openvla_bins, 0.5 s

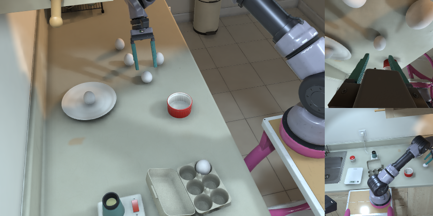R -62 -162 1224, 14 97 20, 97 -17 15, 58. Camera 847, -1 -69 -72

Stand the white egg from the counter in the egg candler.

128 139 140 128 128 128 176
